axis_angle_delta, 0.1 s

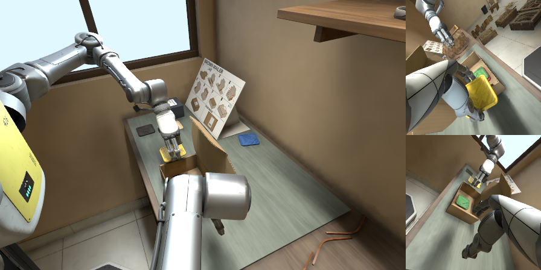R 516 -202 172, 10 5 -99, 17 98 6, 96, tips 10 -5 133, 25 107 135, 7 107 135, -11 44 72. L 519 147 129, 10 -1 -99, 3 100 -1, 84, tips 10 1 134, 26 -99 136, 7 -99 135, -11 -47 60. Base. Camera 362 -557 690, 31 76 -58, 91 -42 -6

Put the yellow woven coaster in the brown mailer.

right position: 0.0 0.0 0.1; rotation: 0.36 -0.92 -0.17 0.1; gripper: 9.6; thumb: -0.1 -0.1 0.0; index: 0.0 0.0 0.0; middle: 0.0 0.0 0.0; ring: 0.0 0.0 0.0
left position: 0.0 -5.6 -0.4; rotation: -0.63 -0.48 0.60 0.8; gripper: 6.9; thumb: 0.0 -1.3 0.1; index: -0.1 0.7 0.1; middle: 0.0 0.5 0.0; ring: 0.0 0.0 0.0
base: 0.0 0.0 0.0
